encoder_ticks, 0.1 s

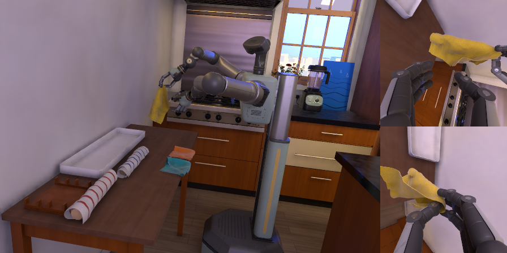R joints 120 30 -93 108 -74 -16 156, 644 -62 319, 72 15 -68, 66 15 74, 0, tips 0 -7 145, 23 -3 144, 0 9 149, -23 -3 144. L joints 108 55 -105 137 -33 -27 -74, 525 38 219, 61 -60 -52, 23 -49 84, 43, tips 0 32 145, 23 -29 147, 0 -29 147, -23 -29 147. Torso joints 685. Base. Camera 232 1675 545, 11 -96 -27, -99 -14 8
3408,2390,984,3277,1207,1866,3822,0,0,-7,145,23,-3,144,0,9,149,-23,-3,144,3279,2677,855,3610,1678,1746,1208,43,0,32,145,23,-29,147,0,-29,147,-23,-29,147,685,0,0,2048

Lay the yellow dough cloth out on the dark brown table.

3408,2390,984,3277,1207,1866,3822,0,0,5,139,23,-2,144,0,-5,144,-23,-3,144,3246,2696,851,3615,1742,1714,1084,36,0,28,144,23,-26,146,0,-26,146,-23,-27,147,685,0,0,2048
